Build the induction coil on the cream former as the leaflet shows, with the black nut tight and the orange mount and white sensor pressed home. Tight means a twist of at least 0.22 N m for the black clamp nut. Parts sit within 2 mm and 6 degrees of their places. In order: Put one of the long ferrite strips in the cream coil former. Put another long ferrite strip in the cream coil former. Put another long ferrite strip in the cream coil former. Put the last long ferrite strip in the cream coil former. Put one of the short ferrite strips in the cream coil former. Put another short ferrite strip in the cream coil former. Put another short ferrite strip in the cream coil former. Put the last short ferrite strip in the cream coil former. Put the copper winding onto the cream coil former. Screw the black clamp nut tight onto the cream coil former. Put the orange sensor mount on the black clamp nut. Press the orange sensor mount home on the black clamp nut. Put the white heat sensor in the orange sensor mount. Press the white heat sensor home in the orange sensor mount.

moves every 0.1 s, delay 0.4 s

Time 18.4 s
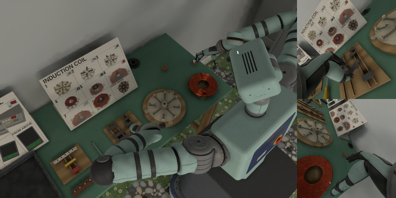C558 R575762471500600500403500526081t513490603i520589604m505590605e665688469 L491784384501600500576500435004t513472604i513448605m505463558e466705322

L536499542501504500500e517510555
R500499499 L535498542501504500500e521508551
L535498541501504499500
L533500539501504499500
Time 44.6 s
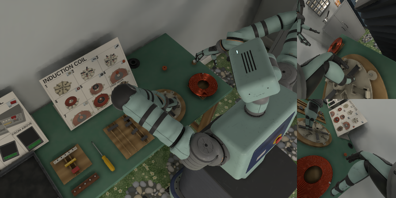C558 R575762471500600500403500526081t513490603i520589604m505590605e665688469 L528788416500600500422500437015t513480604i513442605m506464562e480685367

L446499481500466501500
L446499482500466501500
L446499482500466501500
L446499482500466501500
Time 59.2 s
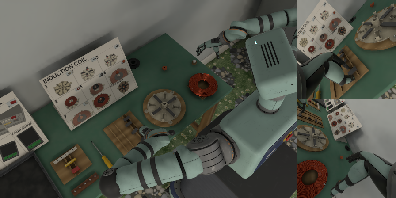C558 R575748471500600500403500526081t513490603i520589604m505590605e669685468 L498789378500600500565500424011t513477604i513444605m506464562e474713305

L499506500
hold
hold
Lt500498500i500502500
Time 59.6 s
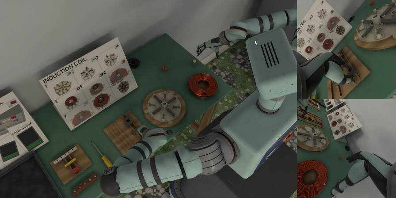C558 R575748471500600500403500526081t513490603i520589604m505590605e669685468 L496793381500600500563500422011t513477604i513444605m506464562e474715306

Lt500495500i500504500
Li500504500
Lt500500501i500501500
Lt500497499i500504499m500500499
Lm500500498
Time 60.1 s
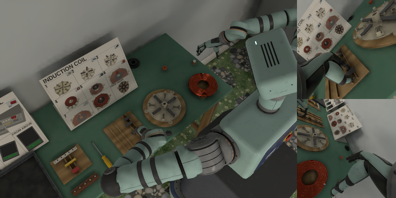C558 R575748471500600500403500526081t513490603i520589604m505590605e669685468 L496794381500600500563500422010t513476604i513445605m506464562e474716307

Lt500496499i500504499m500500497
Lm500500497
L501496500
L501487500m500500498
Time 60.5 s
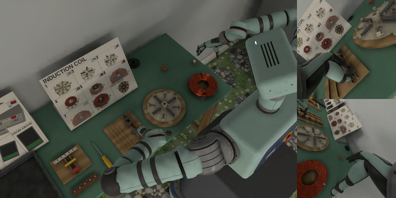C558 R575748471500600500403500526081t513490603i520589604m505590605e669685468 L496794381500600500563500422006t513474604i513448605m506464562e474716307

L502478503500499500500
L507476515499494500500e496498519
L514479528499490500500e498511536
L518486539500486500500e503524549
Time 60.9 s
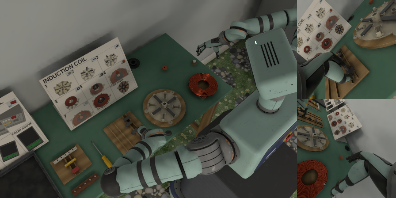C558 R575748471500600500403500526081t513490603i520589604m505590605e669685468 L496794381500600500563500422005t513473604i513449605m506463559e474716307

L521493545500484500500e510531558
L522497547500483501500e517531561
L523498547500483501500e523527561
L523498546500483500500e528522559
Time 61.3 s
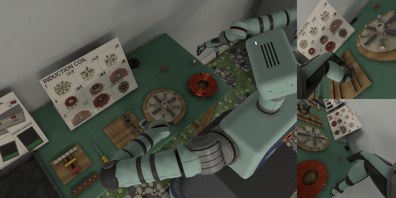C558 R575748471500600500403500526081t513490603i520589604m505590605e669685468 L499785388500600500569500428005t512473604i513449605m506463558e473716314

L523498546500482500500e532517556
L522498546501483501500
L521500545501484501500
L519503540501485500500
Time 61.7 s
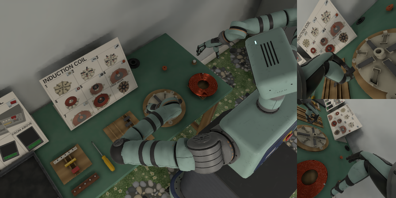C558 R575748471500600500403500526081t513490603i520589604m505590605e669685468 L509784411500600499587499451005t512473604i513449605m506463558e483731346

L516506533501487500500
L510510521501491500500
L504512510501496500500
L500507503
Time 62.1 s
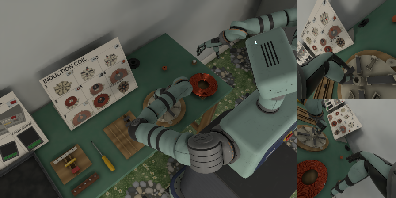C558 R575748471500600500403500526081t513490603i520589604m505590605e669685468 L517784430500600499596500472005t512473604i513449605m506463558e495734364

L499501500
L499499498501500500500
L500499498
hold
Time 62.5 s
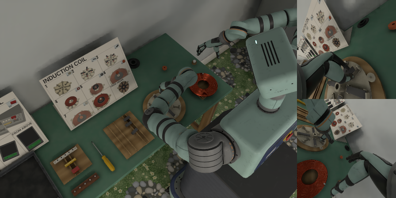C558 R575748471500600500403500526081t513490603i520589604m505590605e669685468 L522789441500600499599499486005t512473604i513449605m506463558e507736374

hold
hold
hold
hold
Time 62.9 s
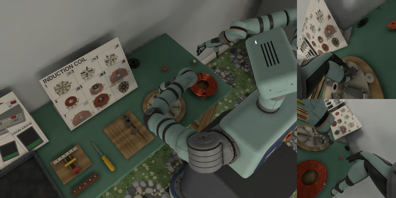C558 R575748471500600500403500526081t513490603i520589604m505590605e669685468 L522789441500600500599500486005t512473604i513449605m506463558e507736374

L499498498
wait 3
L500502499500498501500
L499505500500497501500
L499505501
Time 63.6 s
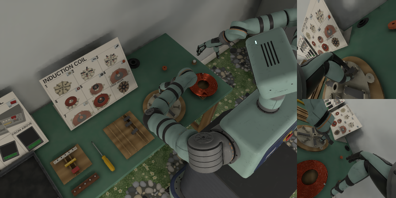C558 R575748471500600500403500526081t513490603i520589604m505590605e669685468 L522789441500600500599500486005t512473604i513449605m506463558e507736374

L500503501
L501501499
L502500498
L501500498
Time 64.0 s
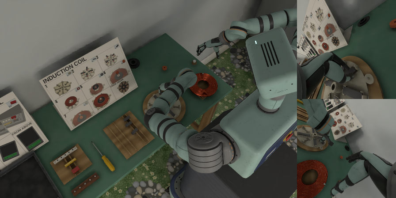C558 R575748471500600500403500526081t513490603i520589604m505590605e669685468 L522791441499600500599500488005t512473604i513449605m506463558e508736374

L499500498
hold
hold
hold
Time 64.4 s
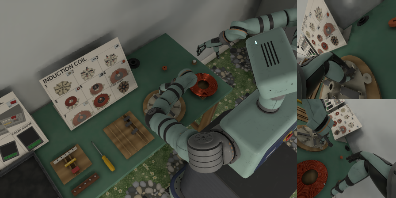C558 R575748471500600500403500526081t513490603i520589604m505590605e669685468 L522793441500600500599500488005t512473604i513449605m506463558e509737375

Lt500498500i500502500
Lt500499500i500499500
Lt500501500
Lt500502500i500498500
Lt500503500i500497500
Lt500503500i500497500
Lt500505500i500496500
hold
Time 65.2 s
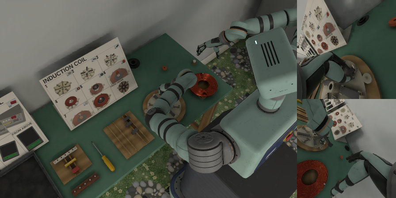C558 R575748471500600500403500526081t513490603i520589604m505590605e669685468 L522793441500600500599500488007t513475605i513448605m506463558e509737374

Lt500504500
hold
L500492499t500500499
L500481498t500499500
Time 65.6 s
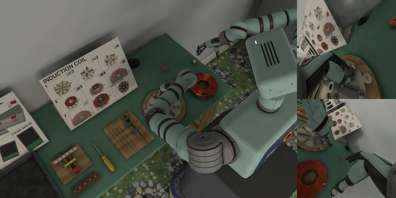C558 R575748471500600500403500526081t513490603i520589604m505590605e669685468 L522793441500600500599500488013t512479605i513444605m506463558e509737374

L492478492500504500500t500499500m500500502e483491494
L477482482500510500500i500499500
L465489473500515500500
L459495468500518499500m500500502
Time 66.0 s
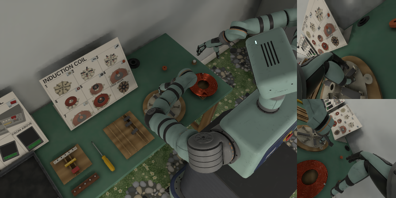C558 R575748471500600500403500526081t513490603i520589604m505590605e669685468 L522789441499600500599501488014t512480604i513443605m506464558e508736374

L457497466500520500500
L457498466500520500500m500500502e461480448
L457499466500519500500m500500502e467476448
L456499466500519500500e473475446
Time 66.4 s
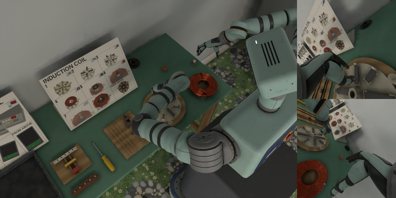C558 R575748471500600500403500526081t513490603i520589604m505590605e669685468 L508784431500600500595500468014t512479604i513442605m506464560e491732360

L458500468500519500500e480475449
L462503470500518500500e487477455
L470507476500514500500
L481511485500508499500
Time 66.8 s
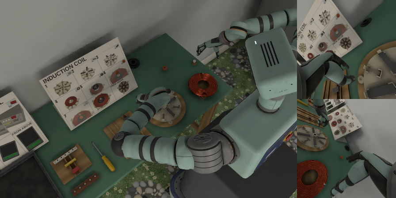C558 R575748471500600500403500526081t513490603i520589604m505590605e669685467 L489784416499600500580501441014t512479604i513442605m506464562e476722336

L491509493500504499500
L497503497
hold
hold
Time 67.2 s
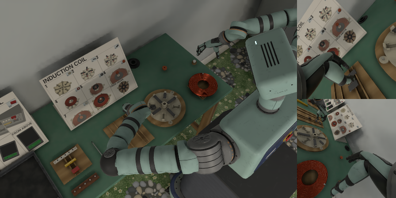C558 R575748471500600500403500526081t513490603i520589604m505590605e669685468 L476788406500600500566500425014t512479604i513442605m506464562e472716321

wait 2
L501499500
L500500501t500498500i499502500
L497504504t500497500i500502500
L495509506t500496499i500503499m500500498
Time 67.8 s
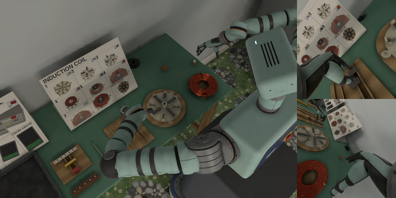C558 R575748471500600500403500526081t513490603i520589604m505590605e669685468 L475789405500600500565500424014t512479604i513442605m506464562e472716321

L496511504t500499500i500501500m499500500
L499510502t500497499i500503499m500500499
L500505500t500501501i500500501m500500501
Lt500498500i500501500
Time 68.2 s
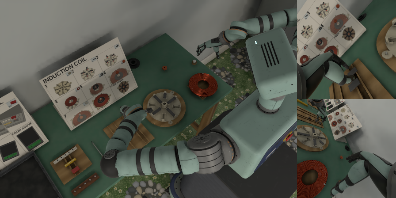C558 R575748471500600500403500526081t513490603i520589604m505590605e669685468 L474791407500600500565500424011t513477604i513444605m506464562e473717322

Lt500498500i500502500m500500499
Lt500501500i500499500m500500501
Li500499500
hold
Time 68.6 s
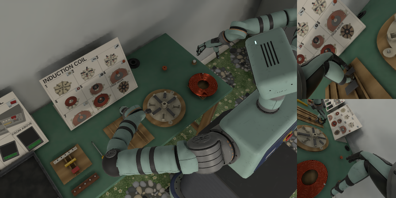C558 R575748471500600500403500526081t513490603i520589604m505590605e669685468 L473795408500600500565500424010t513476604i513445605m506464562e474719323

hold
L501498500
hold
hold
hold
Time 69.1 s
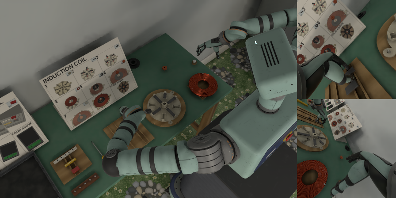C558 R575748471500600500403500526081t513490603i520589604m505590605e669685468 L473795408500600500565500424010t512477604i513444605m506464563e474719323

Lt500495500i500504500
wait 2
Lt500499500i500501500
Lt500497499i500503499m500500498
Lm500500497
